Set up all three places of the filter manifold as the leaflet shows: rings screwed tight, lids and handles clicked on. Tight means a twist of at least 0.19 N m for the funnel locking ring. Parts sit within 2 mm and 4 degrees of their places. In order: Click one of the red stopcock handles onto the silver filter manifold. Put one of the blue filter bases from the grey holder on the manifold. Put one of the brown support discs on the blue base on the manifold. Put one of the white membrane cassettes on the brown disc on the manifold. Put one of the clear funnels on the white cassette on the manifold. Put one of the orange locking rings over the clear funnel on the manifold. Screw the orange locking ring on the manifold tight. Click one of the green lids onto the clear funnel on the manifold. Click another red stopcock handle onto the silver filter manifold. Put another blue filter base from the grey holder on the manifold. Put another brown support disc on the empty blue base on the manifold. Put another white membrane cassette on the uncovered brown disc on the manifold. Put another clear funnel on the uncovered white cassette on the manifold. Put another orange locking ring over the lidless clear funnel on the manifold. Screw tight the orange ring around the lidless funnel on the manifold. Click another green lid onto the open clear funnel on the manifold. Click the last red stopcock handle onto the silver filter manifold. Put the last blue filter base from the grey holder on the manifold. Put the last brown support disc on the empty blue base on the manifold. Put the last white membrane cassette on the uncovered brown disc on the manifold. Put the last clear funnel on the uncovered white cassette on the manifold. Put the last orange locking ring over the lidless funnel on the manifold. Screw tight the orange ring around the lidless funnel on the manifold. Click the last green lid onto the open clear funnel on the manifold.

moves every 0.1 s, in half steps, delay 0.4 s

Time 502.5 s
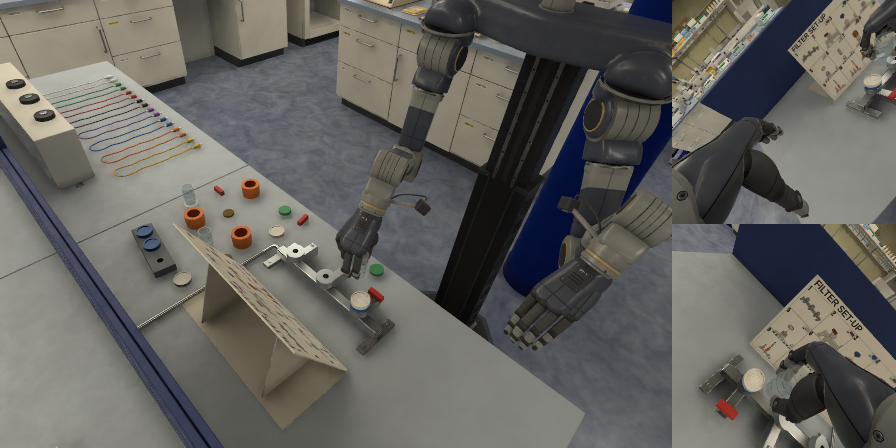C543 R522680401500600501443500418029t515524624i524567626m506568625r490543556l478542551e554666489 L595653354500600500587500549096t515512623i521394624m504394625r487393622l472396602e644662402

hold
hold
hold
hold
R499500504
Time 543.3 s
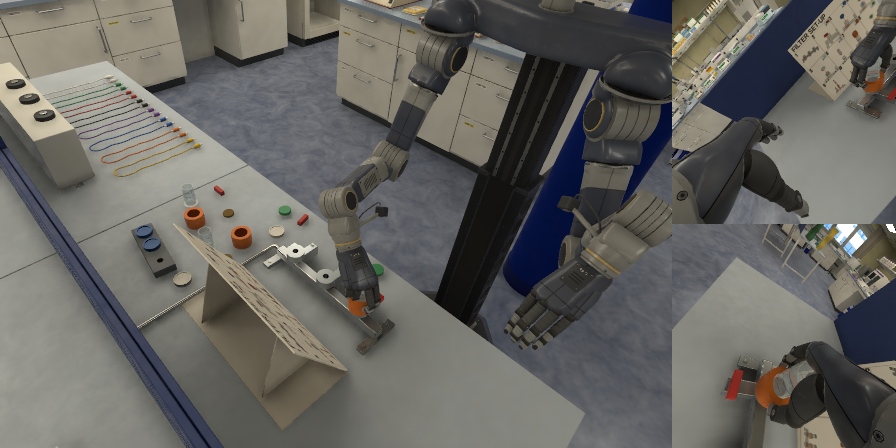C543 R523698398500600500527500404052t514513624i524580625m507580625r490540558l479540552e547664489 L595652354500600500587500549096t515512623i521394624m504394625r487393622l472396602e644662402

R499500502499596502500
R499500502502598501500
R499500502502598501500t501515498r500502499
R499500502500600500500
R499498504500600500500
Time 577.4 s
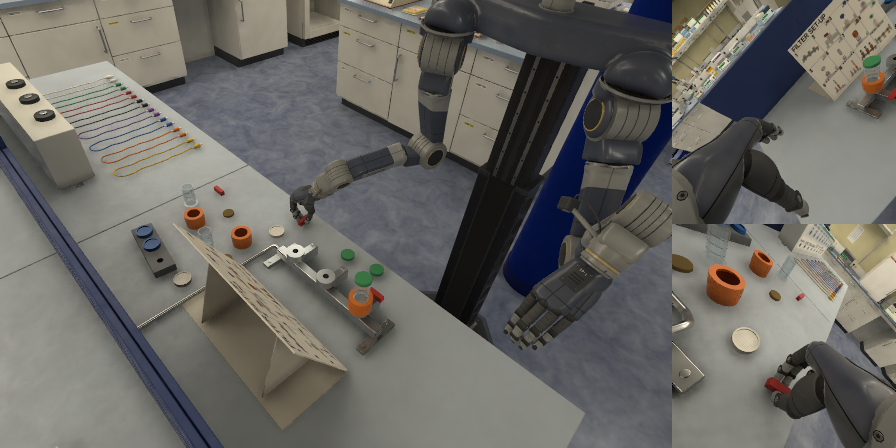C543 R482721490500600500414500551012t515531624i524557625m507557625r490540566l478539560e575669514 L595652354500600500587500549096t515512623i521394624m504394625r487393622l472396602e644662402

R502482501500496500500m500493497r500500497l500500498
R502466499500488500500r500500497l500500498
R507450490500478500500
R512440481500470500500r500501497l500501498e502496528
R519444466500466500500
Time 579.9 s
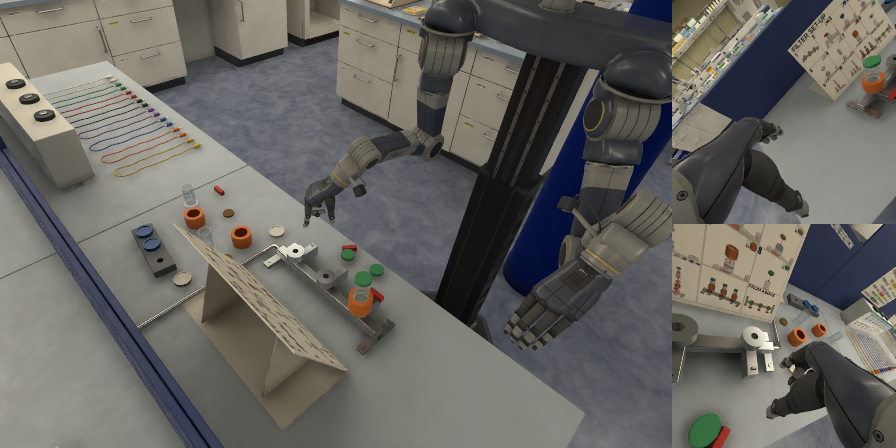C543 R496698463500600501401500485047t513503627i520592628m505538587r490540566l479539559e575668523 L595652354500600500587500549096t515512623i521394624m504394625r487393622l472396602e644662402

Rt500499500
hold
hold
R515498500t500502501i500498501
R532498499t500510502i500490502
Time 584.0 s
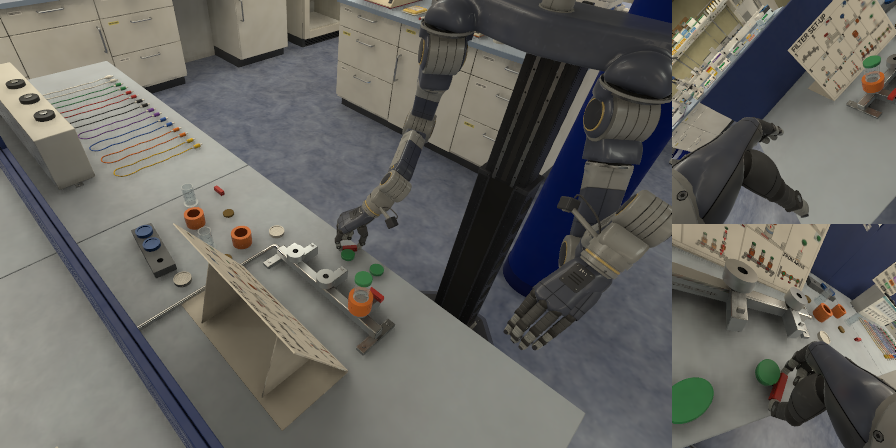C543 R519721461500600500401500486024t515519624i515572625m507544569r490540562l479539556e572663539 L595652354500600500587500548096t515512623i521394624m504394625r487393622l472396602e644662402

R501490502500502500500m500500497r500501498l500501498
R500476500500506500500
R501462498500516500500
R499450496500528500500m500501499r500501499l500501499
R499444489500534500500
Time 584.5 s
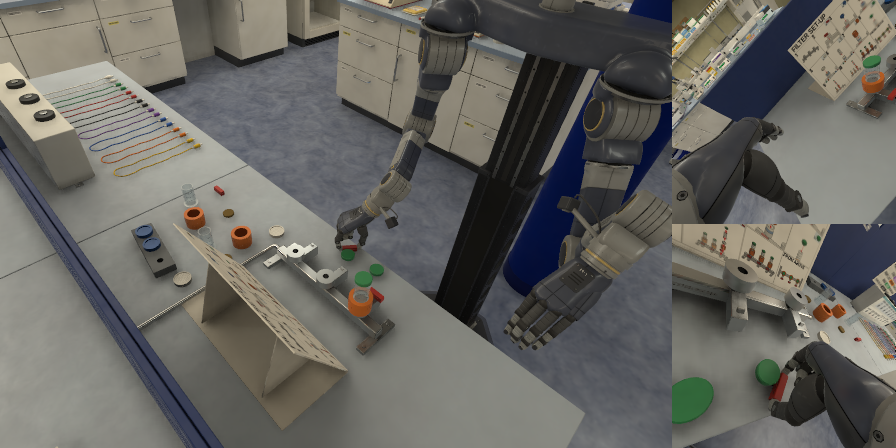C543 R519721461500600500401500487024t515519624i515572625m507544565r490541558l479540553e572663539 L595652354500600500587500549096t515512623i521394624m504394625r487393622l472396602e644662402

R498444480500534500500
R496448474500536500500r500501499
R493454467500536500500
R491462460502536501500
R491468453502534501500
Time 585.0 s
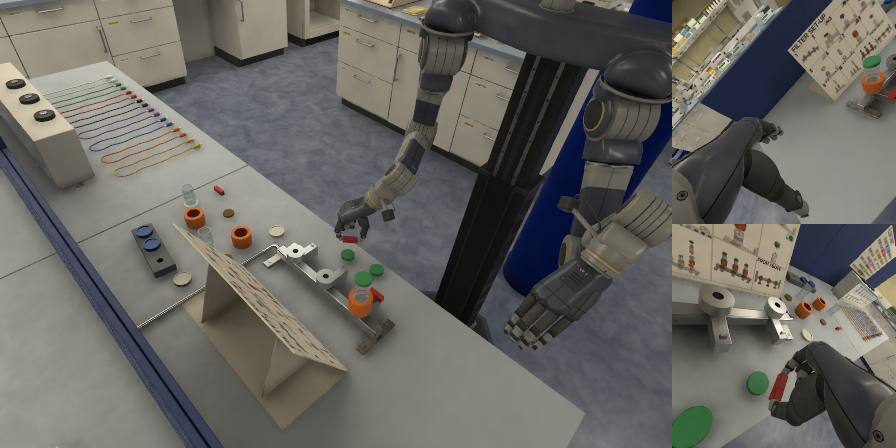C543 R519709459500600499400500508025t515519624i515572625m507545563r490542557l478541551e573665533 L595652354500600500587500549096t515512623i521394624m504394625r487393622l472396602e644662402

R490474449500534500500
R489482447500536500500
R489488447500536500500
R489490447500534500500
R491492453500530500500
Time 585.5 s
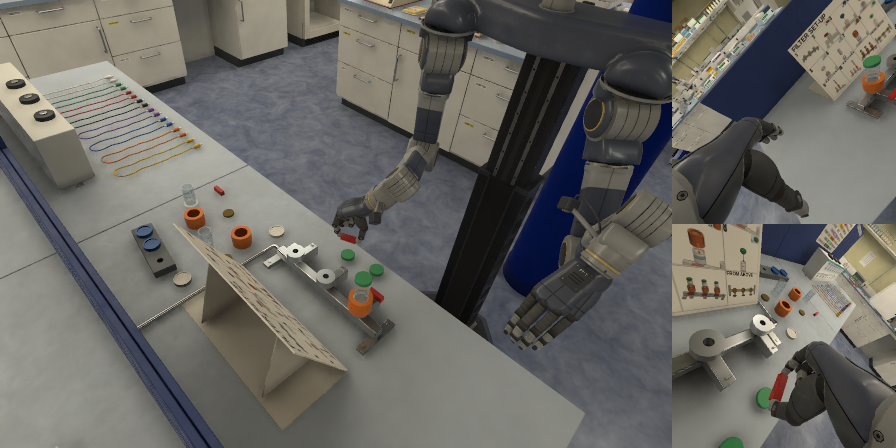C543 R516697446500600500410500544025t515519624i515572625m507545563r490542556l478541551e570669503 L595652354500600500587500549096t515512623i521394624m504394625r487393622l472396602e644662402

R494496465500524500500
R496498478500516500500
hold
hold
hold
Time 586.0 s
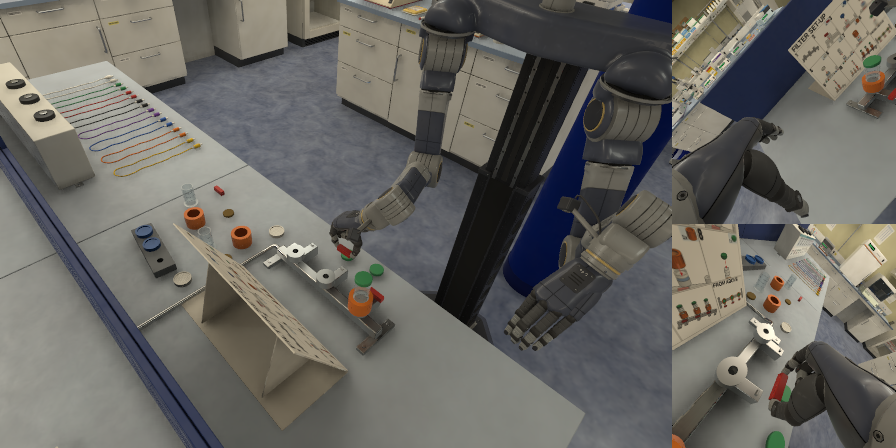C543 R513695432500600500428500569025t515519624i515572625m507545563r490542556l478541551e567664481 L595653354500600500587500549096t515512623i521394624m504394625r487393622l472396602e644662402

R499500502
R499502502
R499516502500498500500
R499534504
R499546504498498499500
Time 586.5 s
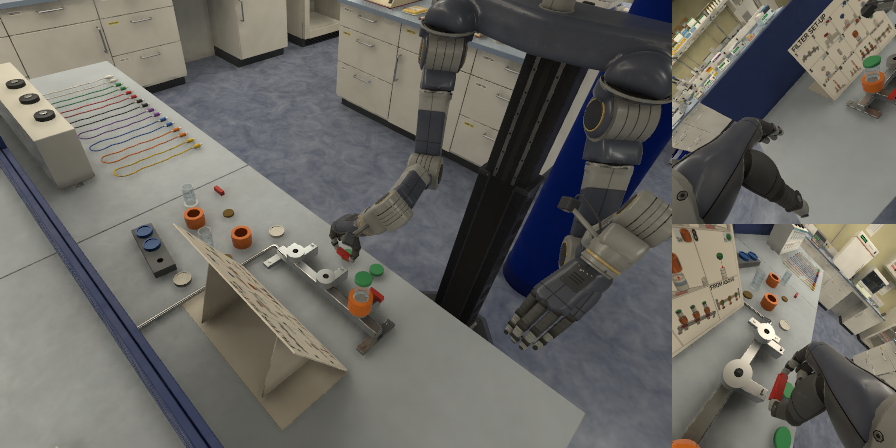C543 R513695431500600500430500571025t515519624i515572625m507545563r490542556l478541551e567664479 L595652354500600500587500549096t515512623i521394624m504394625r487393622l472396602e644662402

R501550504
R501538504
R501522502
R499510502499500502500
hold
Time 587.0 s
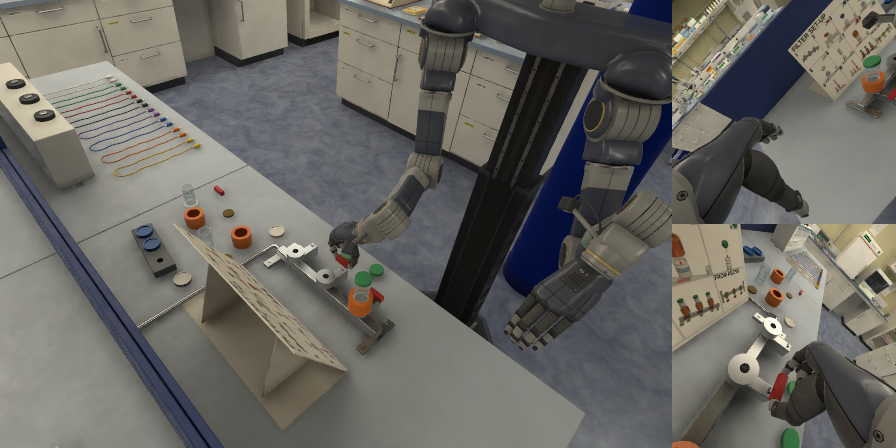C543 R513705431500600500429500570025t515519624i515572625m507545563r490542556l478541551e567665482 L595652354500600500587500549096t515512623i521394624m504394625r487393622l472396602e644662402

Rt500515498r499501500
hold
hold
R501502502
R501506502
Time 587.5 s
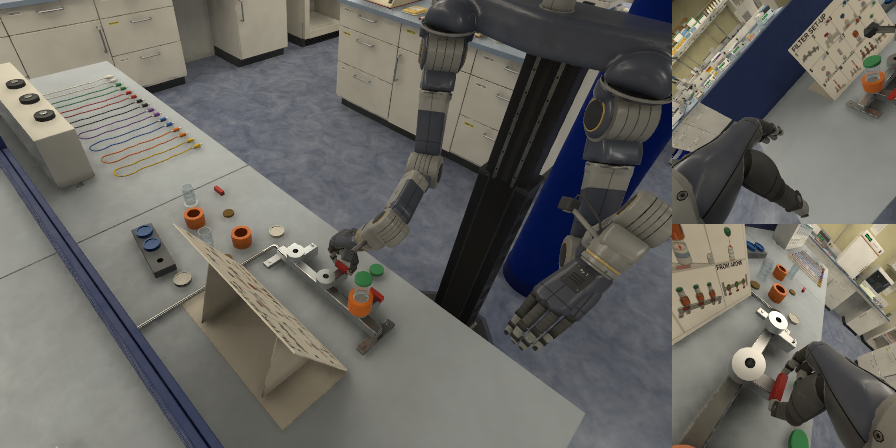C543 R513708431499600500429500570025t515519624i515572625m507545563r490542556l478541551e568665482 L595653354500600500587500549096t515512623i521394624m504394625r487393622l472396602e644662402

R501508504
R501506504
hold
hold
R501500504t500511498i501489498
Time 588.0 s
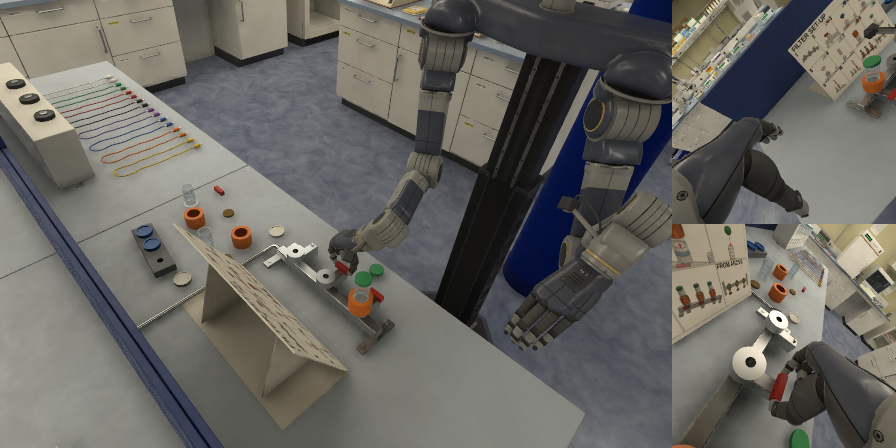C543 R513709431499600500429500570025t515519625i515572625m507545563r490543556l478541551e568665482 L595652354500600500587500549096t515512623i521394624m504394625r487393622l472396602e644662402

R501498504t500504500i500496500
Rt500499500i500501500
Rt500498500i500502500
Rt500497500i500503500
Rt500496500i500504500
R499498502i500505500m500499505r500498503l500500503
Rt500499500m500498507r501497504l500499503
Rm500498507r500500505l501498506
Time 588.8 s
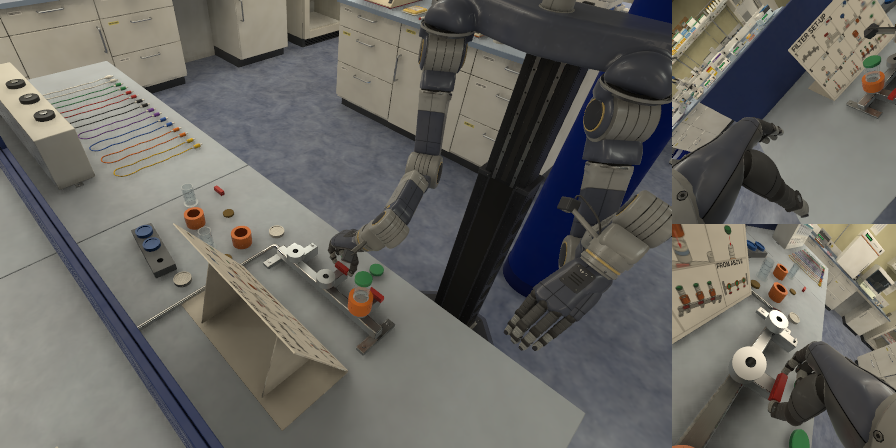C543 R513709431500600500429500570028t515516625i515574625m507545563r490543556l478541551e568665482 L595653354500600500587500548096t515512623i521394624m504394625r487393622l472396602e644662402

Rm500500506r500500503
R501488502l500500503
R501470502m499501503r500500502l500500502
R498452514r500500502
R491440537m500500501r500500502
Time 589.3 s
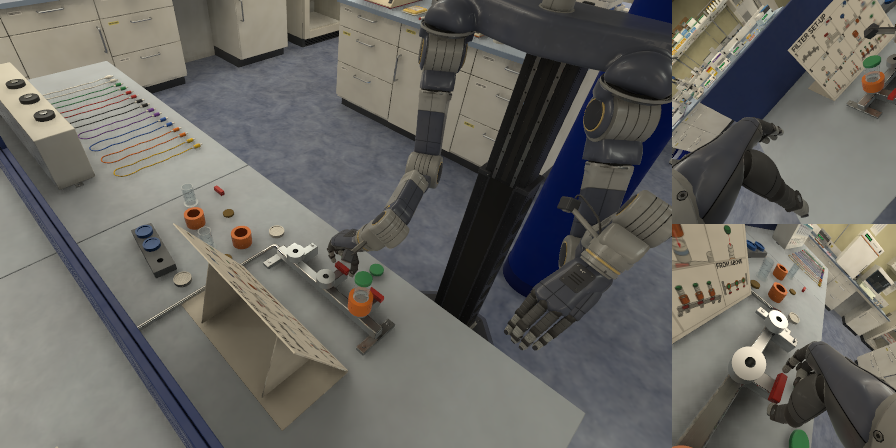C543 R513709431499600500429500570033t515513625i515579625m507542570r490541561l478540556e568665482 L595652354500600500587500548096t515512623i521394624m504394625r487393622l472396602e644662402

R487448565r500500502l501500501
R482468587
R479488598
R478500600r500499501
R482510587
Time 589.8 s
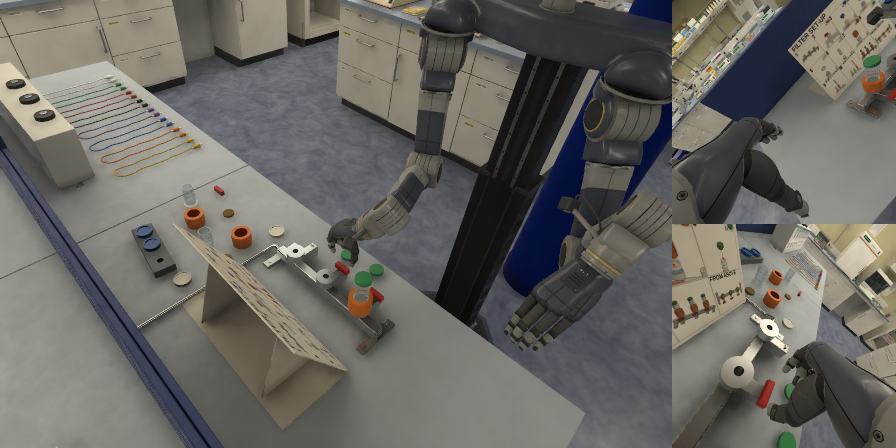C543 R512699434499600500429500570033t515513625i515580625m506543574r490541564l478539559e567665484 L595653354500600500587500548096t515512623i521394624m504394625r487393622l472396602e644662402

R488520561
R494520534
R498510514
hold
hold
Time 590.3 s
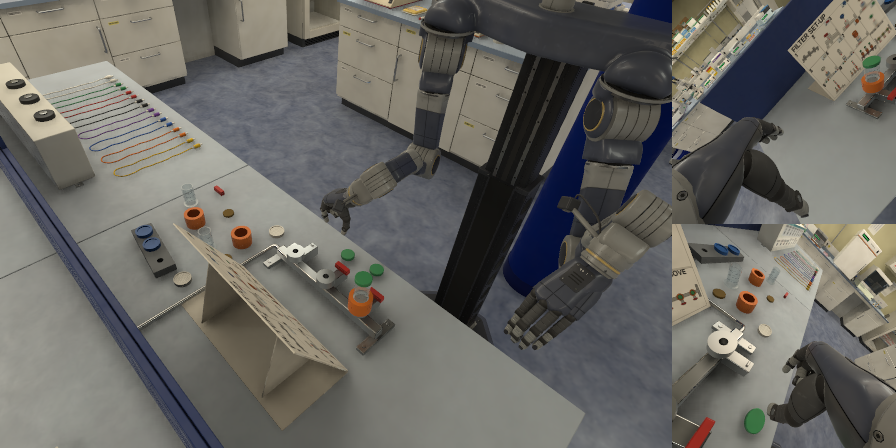C543 R506697460500600500429500570033t515513625i515580625m506543574r490540566l479539560e570669503 L595652354500600500587500548096t515512623i521394624m504394625r487393622l472396602e644662402

hold
B501498500
B504491500
B509480500
B513470500
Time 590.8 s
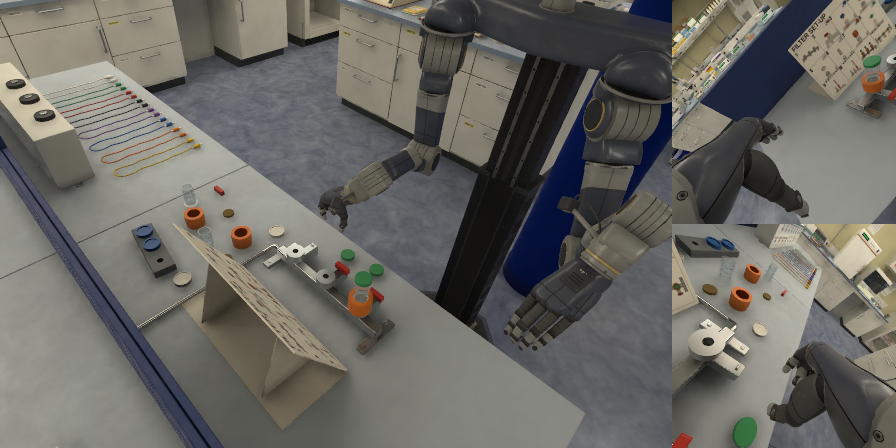C543 R506699463499600500429500570033t515513625i515580625m506543574r490540566l479539560e571669505 L595652354500600500587500549096t515512623i521394624m504394625r487393622l472396602e644662402

B517461499
B521453499
B523447500
B525444500
B526442499
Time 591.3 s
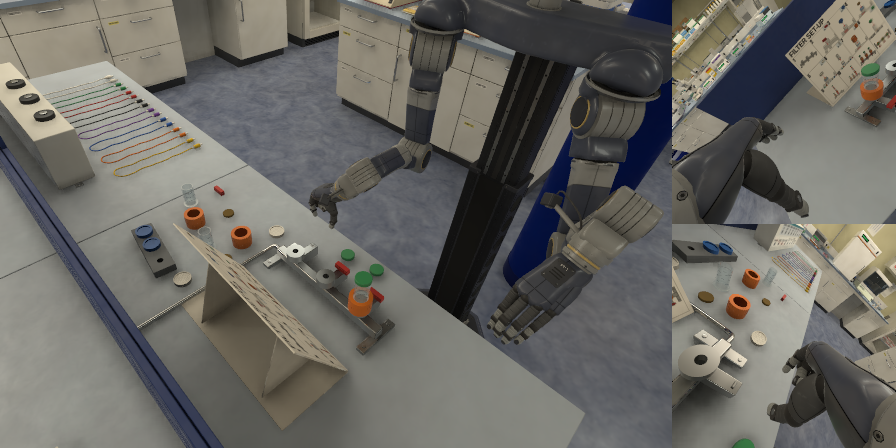C543 R496699466499600500429499570033t515513625i515580625m506543574r490540566l479539560e563669508 L586653358499600500587500549096t515512623i521394624m504394625r487393622l472396602e636662405

B526441499
B525442500
B524445500
B522450499
B520456499
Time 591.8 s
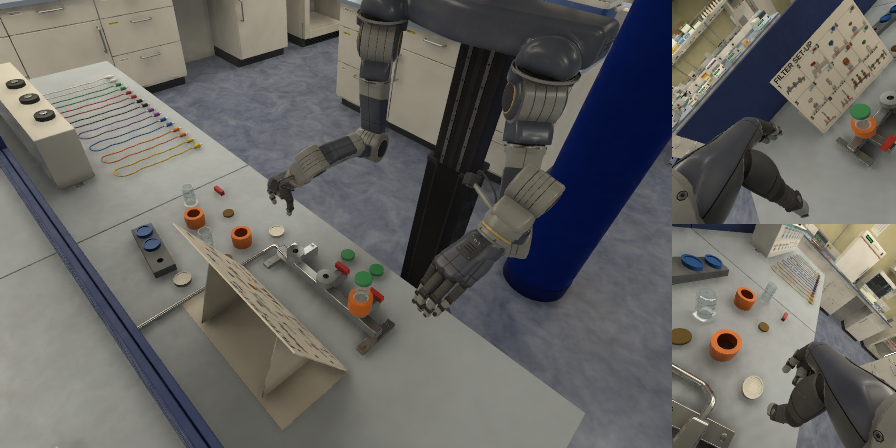C543 R465699479499600500429500570033t515513625i515580625m506543574r490540566l479539560e533669520 L554652370500600500588500548096t515512623i521394624m504394625r487393622l472396602e606662416

B516464500
B512474500
B507484500
hold
hold
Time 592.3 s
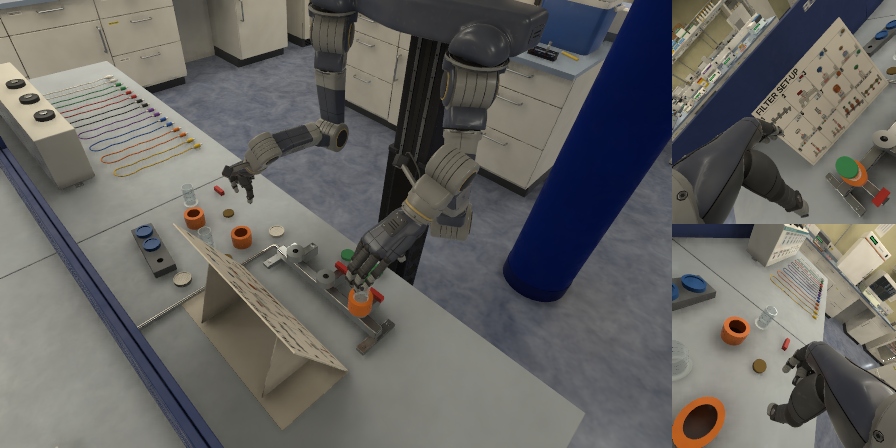C543 R436699491500600500429500570033t515513625i515580625m506543574r490540566l479539560e503669532 L524652382500600500588500548096t515512623i521394624m504394625r487393622l472396602e576662428

hold
hold
hold
hold
hold
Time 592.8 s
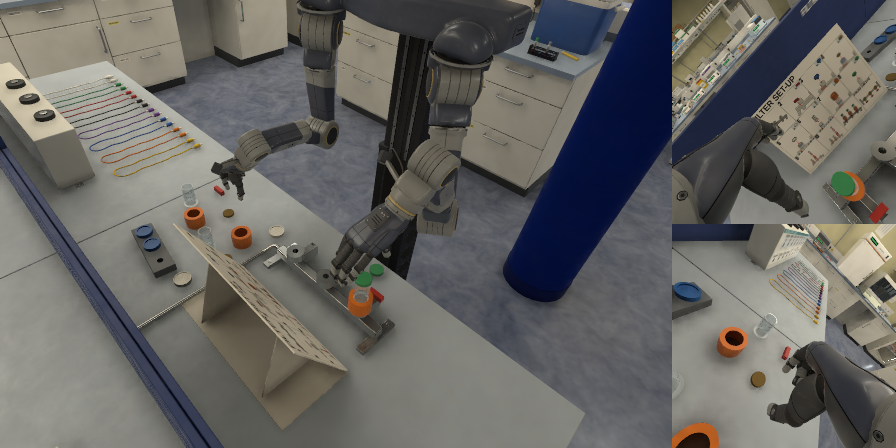C543 R431699493499600500429500570033t515513625i515580625m506543574r490540566l479539560e495669535 L520652384500600500588500548096t515512623i521394624m504394625r487393622l472396602e568662431

hold
hold
hold
hold
Rt500498500i501504501m500500504
